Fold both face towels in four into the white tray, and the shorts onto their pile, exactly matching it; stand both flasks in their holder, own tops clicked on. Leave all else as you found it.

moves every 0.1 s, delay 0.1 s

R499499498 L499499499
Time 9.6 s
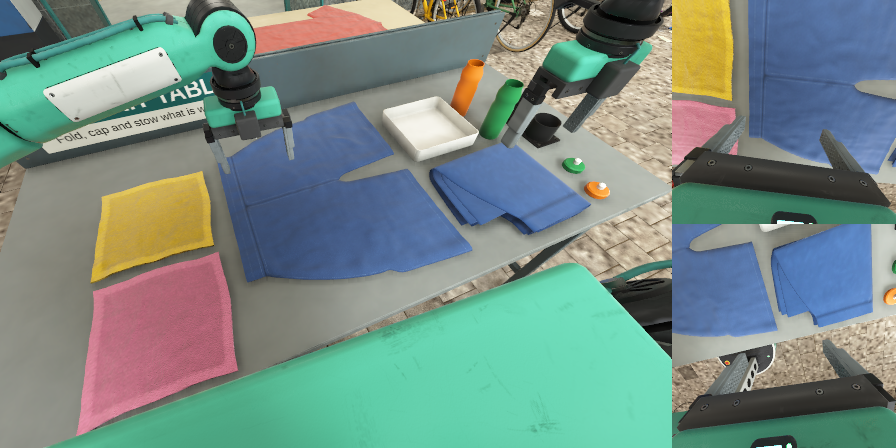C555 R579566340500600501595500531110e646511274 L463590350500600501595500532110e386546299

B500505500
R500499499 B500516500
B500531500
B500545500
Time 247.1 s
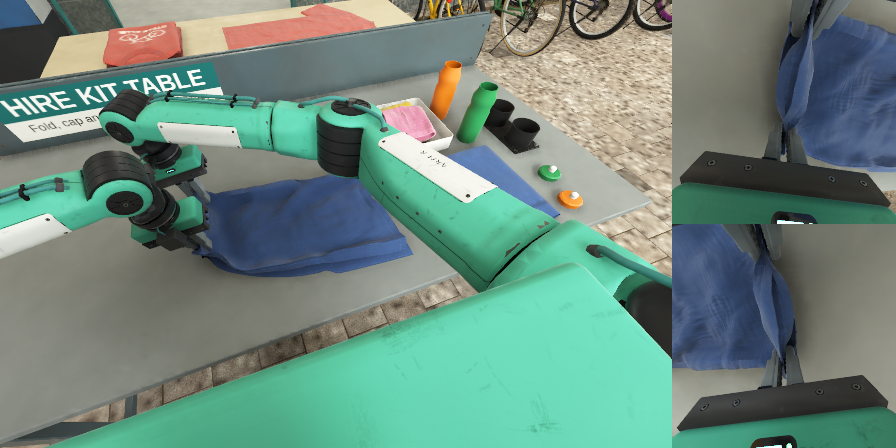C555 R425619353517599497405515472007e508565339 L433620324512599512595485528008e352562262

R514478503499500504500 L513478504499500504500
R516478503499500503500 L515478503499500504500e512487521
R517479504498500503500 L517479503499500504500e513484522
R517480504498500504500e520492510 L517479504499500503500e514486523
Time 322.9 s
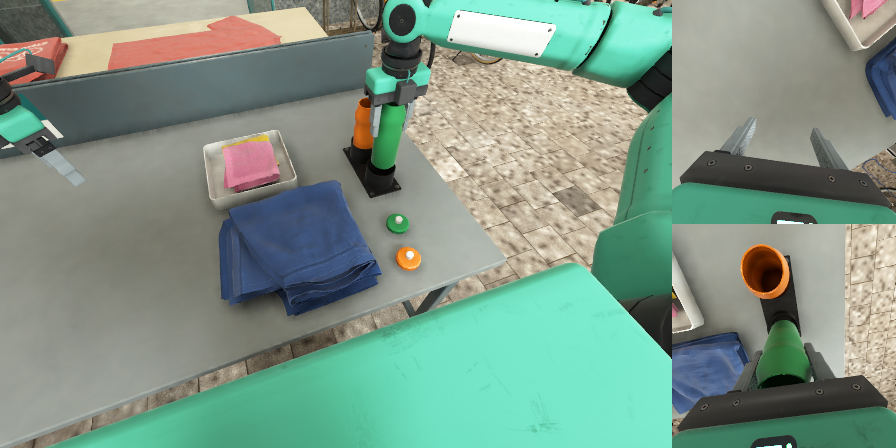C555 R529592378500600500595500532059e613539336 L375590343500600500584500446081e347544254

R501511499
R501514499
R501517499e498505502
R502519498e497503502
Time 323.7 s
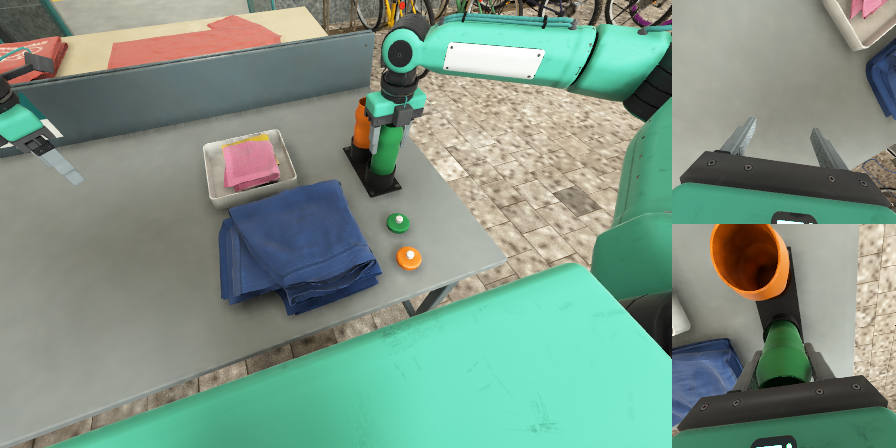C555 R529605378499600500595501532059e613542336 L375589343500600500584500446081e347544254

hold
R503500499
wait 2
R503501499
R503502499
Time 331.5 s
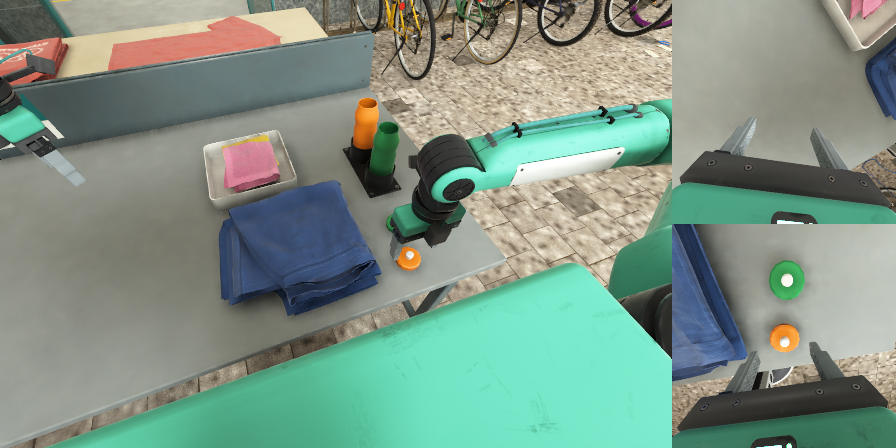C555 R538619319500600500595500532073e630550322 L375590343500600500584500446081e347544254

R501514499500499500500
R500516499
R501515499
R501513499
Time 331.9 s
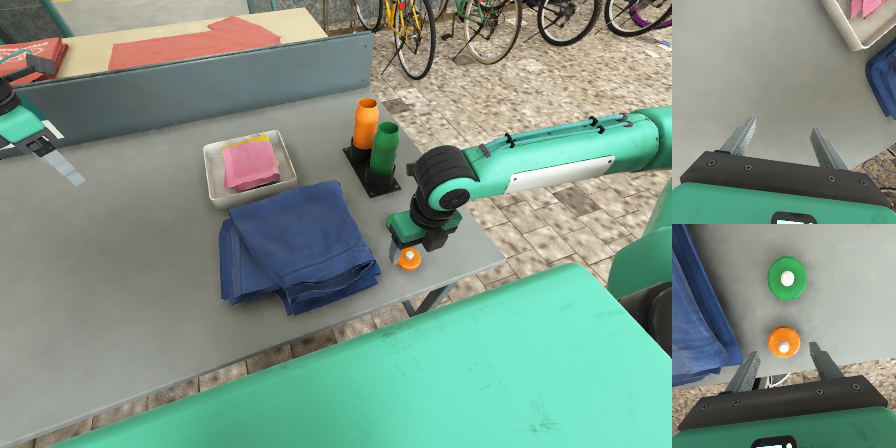C555 R538625319500600500594500533073e630553322 L375590343500600500584500446081e347544254

R501510499
R500507499
R500503500
hold
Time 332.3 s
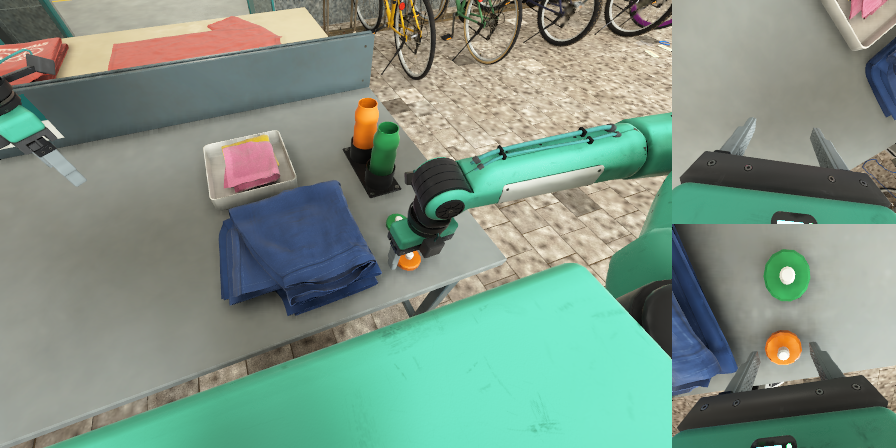C555 R538629319500600500594500533073e629554323 L375590343500600500584500446081e347544254

hold
hold
R500501499
R500502499
R500503499
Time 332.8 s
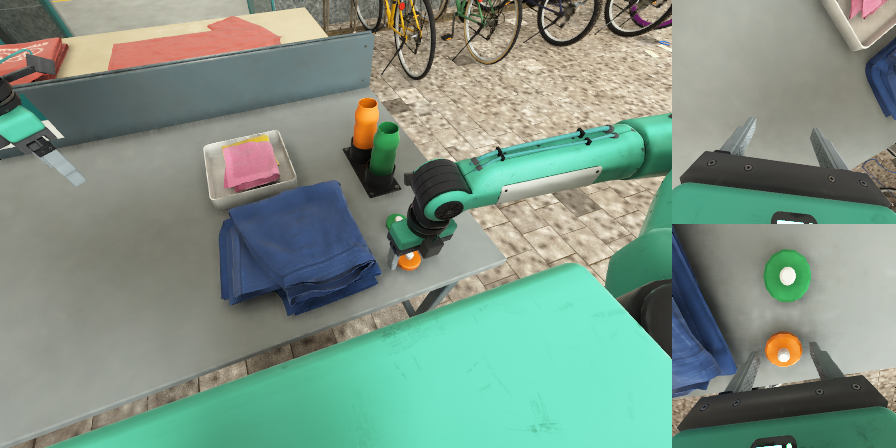C555 R538630319500600500594500533073e629555323 L375590343500600500584500446081e347544254

R500502499
R500502499
R500502499
R500503499
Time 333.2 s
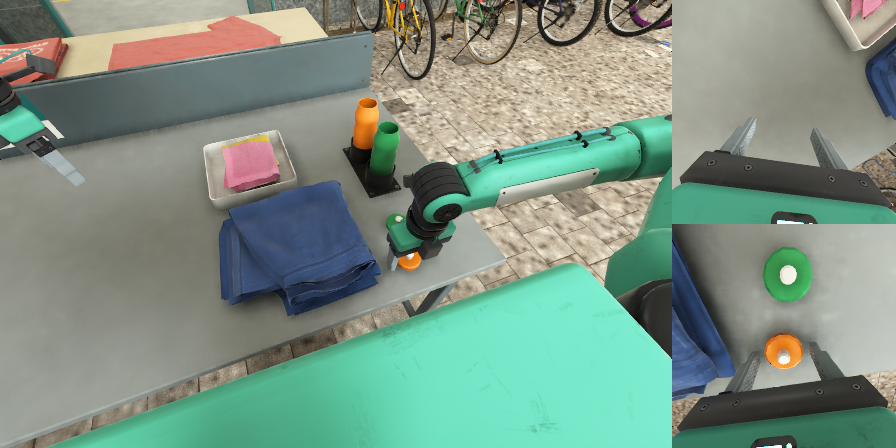C555 R538631319500600500594500533073e629555323 L375590343500600500584500446081e347544254

R500503499
R500502499
R500499499
hold
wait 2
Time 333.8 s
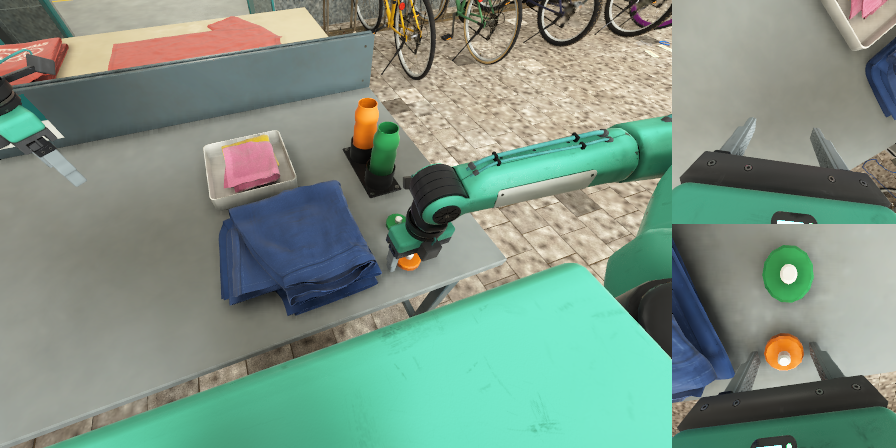C555 R538632319500600500594500533073e629556323 L375590343500600500584500446081e347544254

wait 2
R501500500500500500460
R501499500500500500460
R500499499500500500460
R500499499500500500490
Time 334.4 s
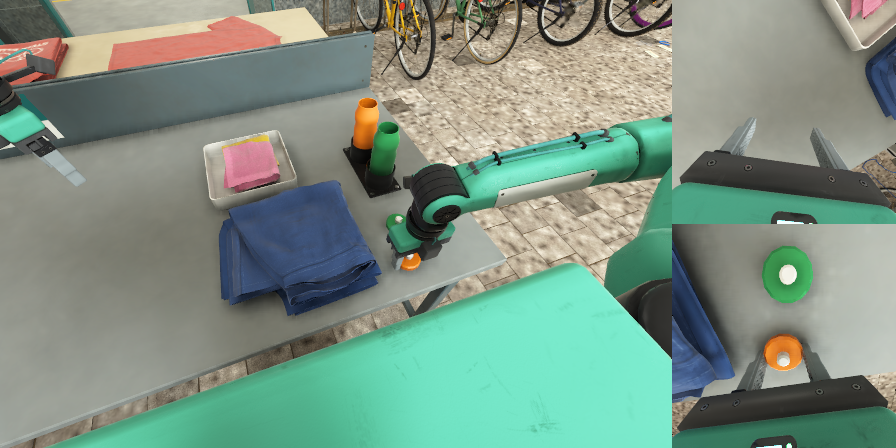C555 R538632319500600500594500533051e629556323 L375590343500600500584500446081e347544254

R500499499500500500490
R500499499500500500490
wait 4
R501489500
R500477500
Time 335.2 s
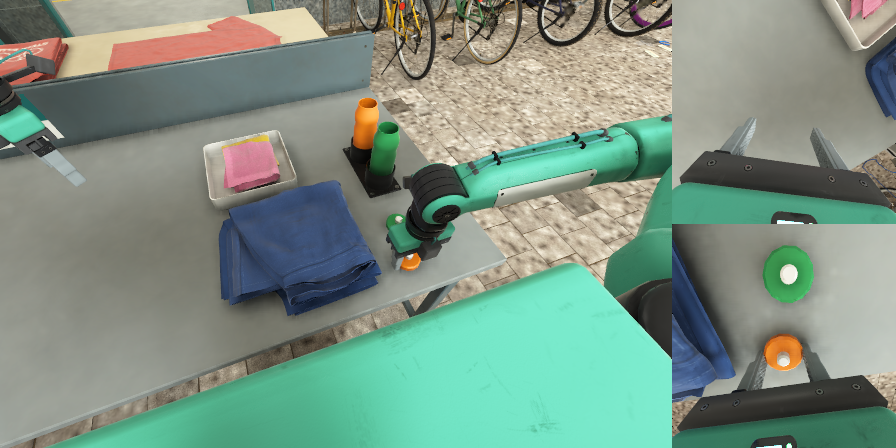C555 R538631319500600500594500533051e629555323 L375590343500600500584500446081e347544254

R500465502501501500500
R499459505
R498455510500500499500
R496455515
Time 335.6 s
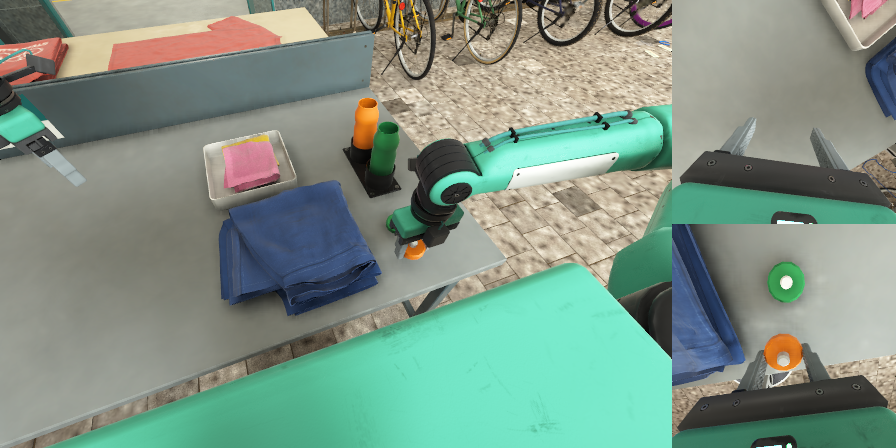C555 R538616321500600501595500532051e630549322 L375590343500600500584500446081e347544254

R495457520e496482504
R495461524e493482505
R494465527e491485507
R493468530e488488509
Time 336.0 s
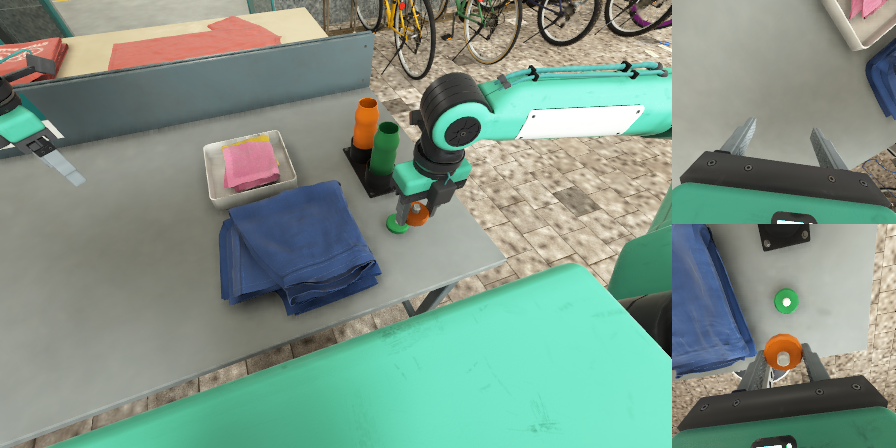C555 R536599330500600500595500533051e628542323 L375590343500600500584500446081e347544254

R492471534e487488510
R491474538
R490479541
R490484543
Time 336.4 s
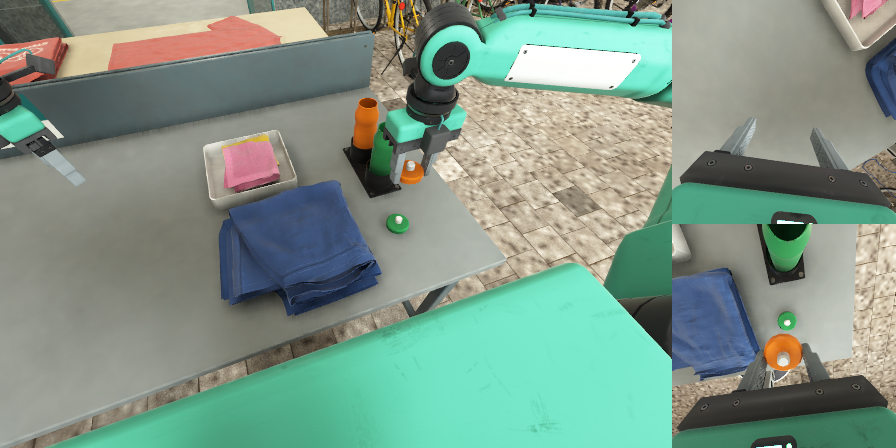C555 R532586345500600500595500533051e622537328 L375590343500600500584500446081e347544254

R490492543
R491497543e481496514
R491499543
R490499544
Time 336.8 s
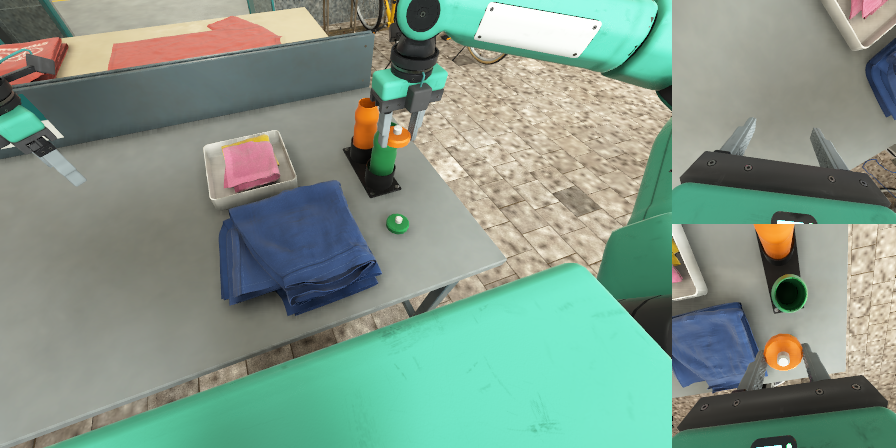C555 R528583364500600499594500533051e615536334 L375590343500600500584500446081e347544254

R489500544
R489500545
R490500545e472497515
R490501542
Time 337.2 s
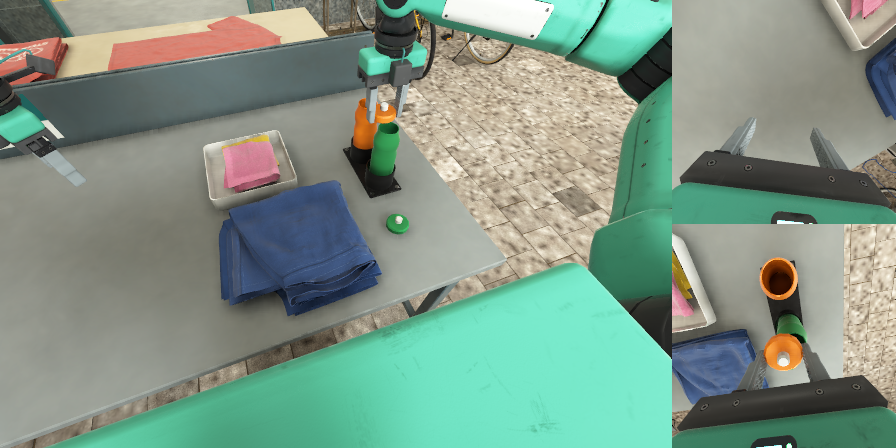C555 R524583383500600499594500533051e604536340 L375590343500600500584500446081e347544254

R491503537
R492507532
R495507524
R497505516
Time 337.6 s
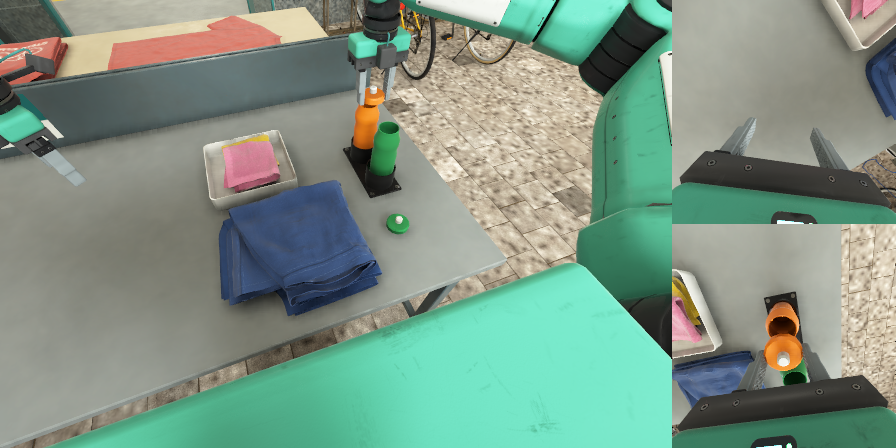C555 R520585399500600499595500533051e595537345 L375590343500600500584500446081e347544254

R498502508
hold
R501499499501500500500
R501499498
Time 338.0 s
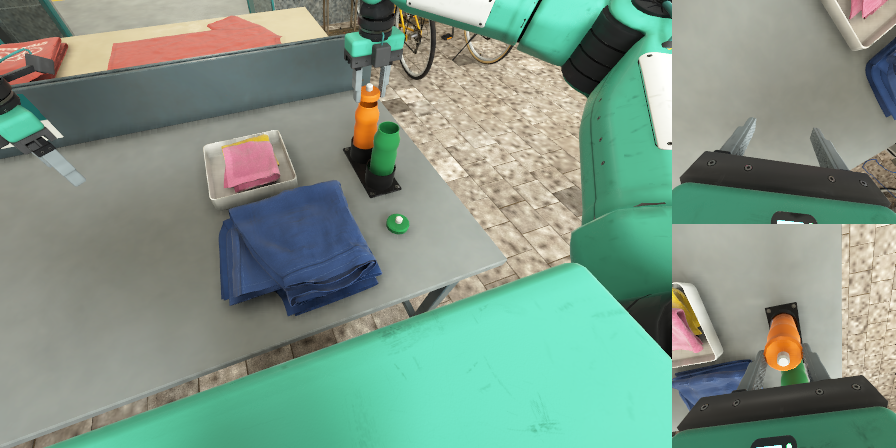C555 R519586402500600500595500533051e594537345 L375590343500600500584500446081e347544254

hold
hold
hold
R501501499
R501502499
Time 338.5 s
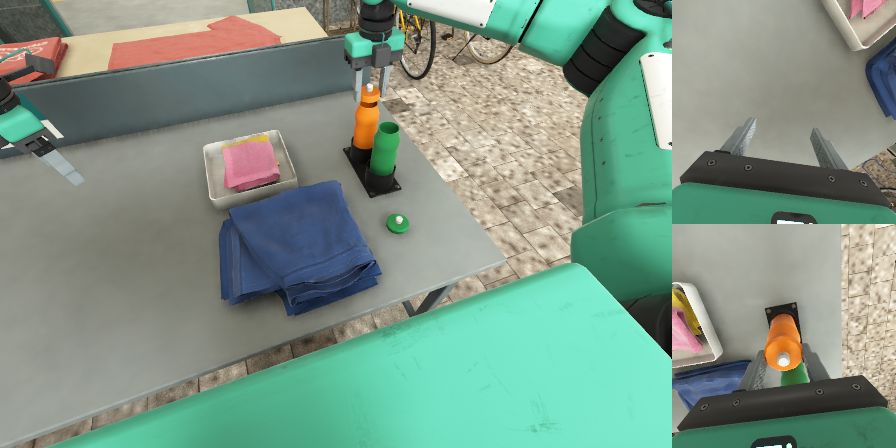C555 R519586402500600500595500533051e594537345 L375590343500600500584500446081e347544254

R501503498
R501502498
R501502498
R500502499500501500500
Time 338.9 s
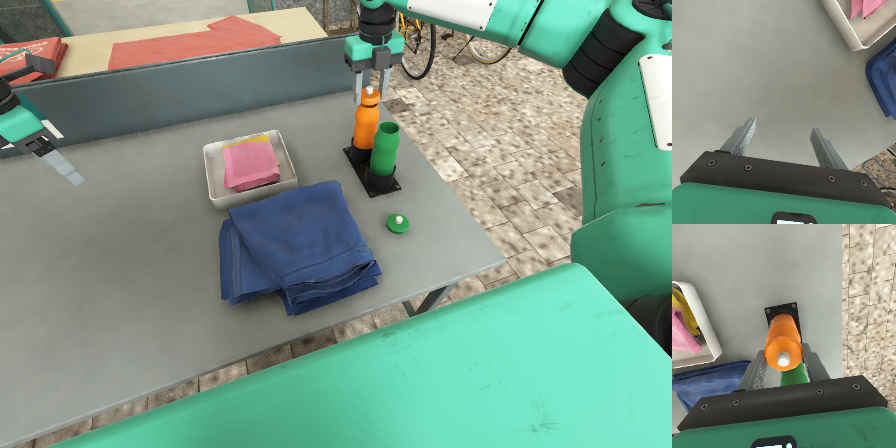C555 R519588402500600500595500533051e594538345 L375590343500600500584500446081e347544254

R500503499
R501503499
R501502499
R501499499
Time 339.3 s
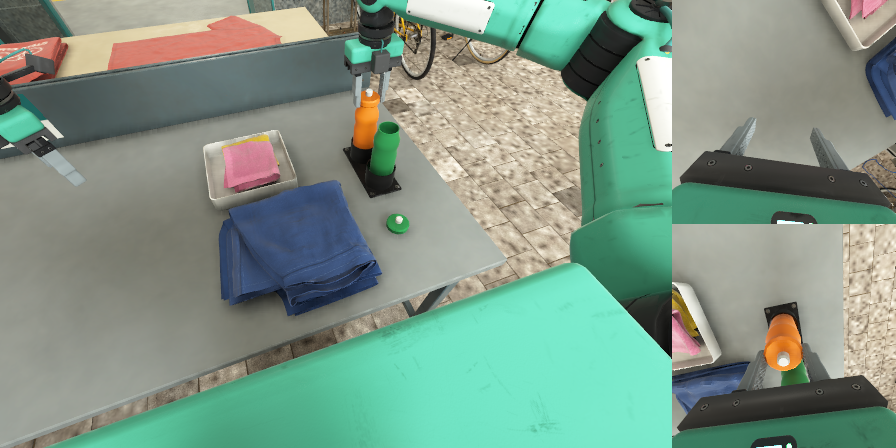C555 R519589402500600500595500532051e594539345 L375590343500600500584500446081e347544254

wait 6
R500502499
R500504499
R501507498
R501510499
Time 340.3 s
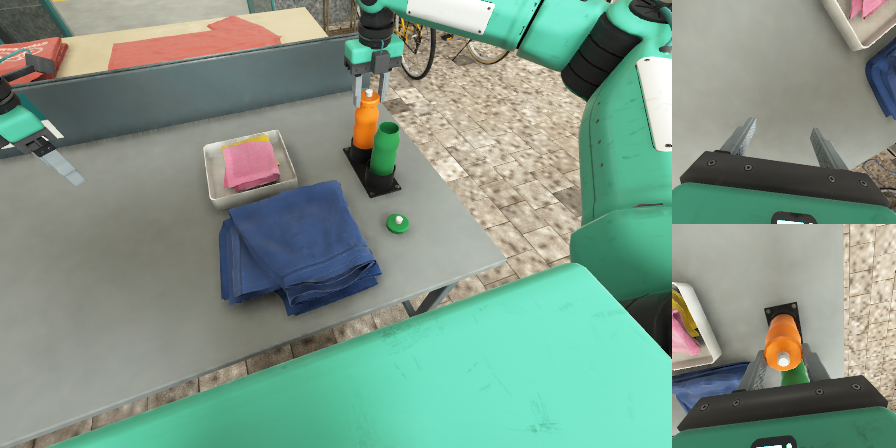C555 R519589402500600500595500532051e594539345 L375590343500600500584500446081e347544254

R501511499
R501512499
hold
R502513499
hold
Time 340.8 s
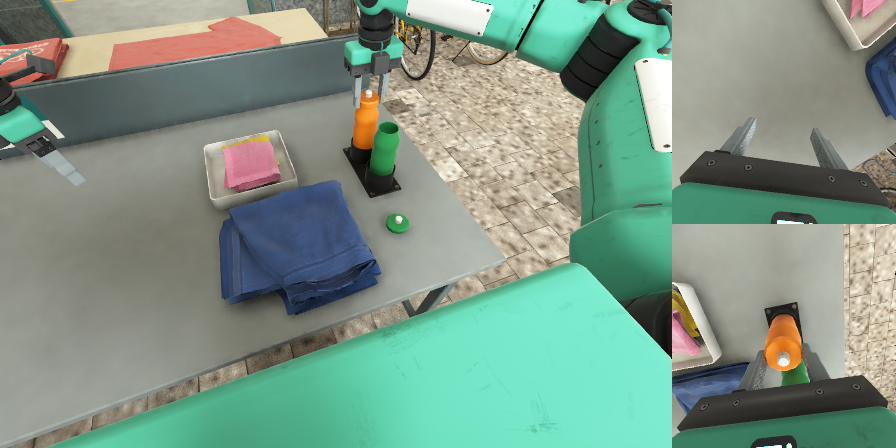C554 R519590402500600501595500532051e594539346 L375590343500600500584500446081e347544255

R502514499
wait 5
R501511499
R501509499
R502506499
R502503499
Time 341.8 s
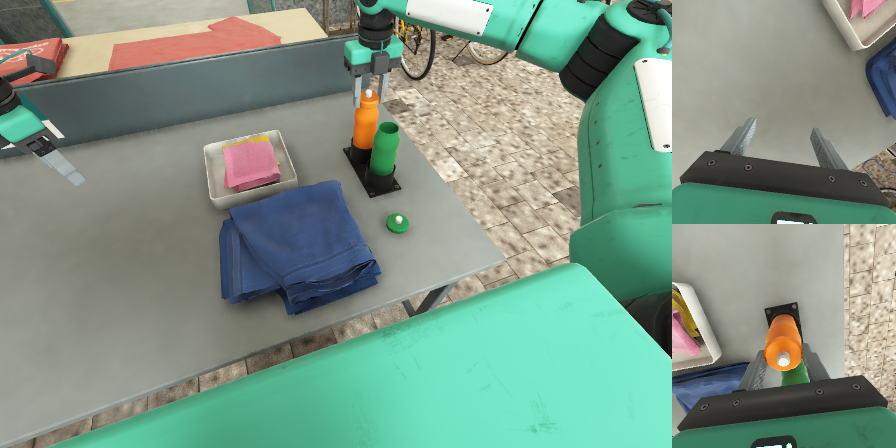C554 R519590402500600500595500532051e594539346 L375590343500600500584500446081e347544255

R501500499
R501497498
R501495499
R501494499
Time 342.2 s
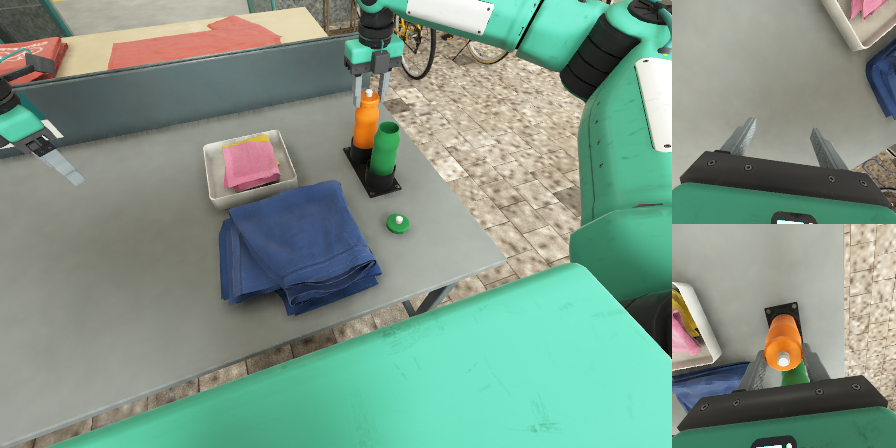C555 R519589402500600500595500532051e594539345 L375590343500600500584500446081e347544254

hold
hold
R500498499
hold
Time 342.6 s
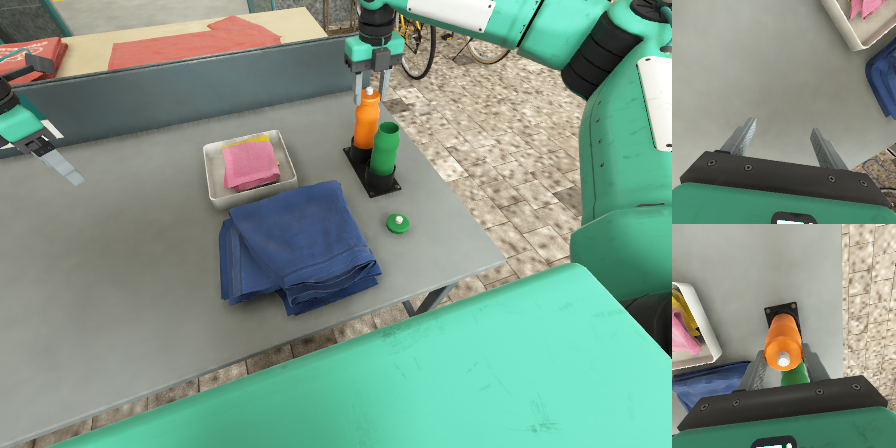C555 R519588402500600500595500532051e594539345 L375590343500600500584500446081e347544254

hold
R501499499
hold
R501501499
R500502499
R500502499
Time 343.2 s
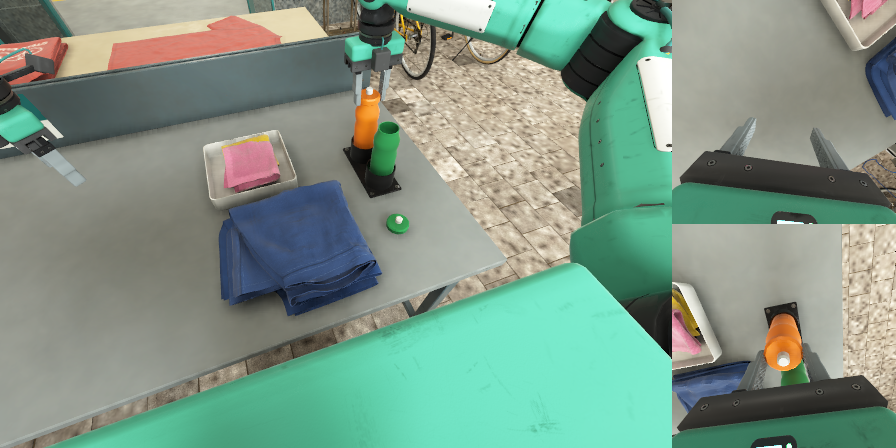C555 R519589402500600500595500532051e594539345 L375590343500600500584500446081e347544254

R501502499
R501502499
R501502499
R500502499
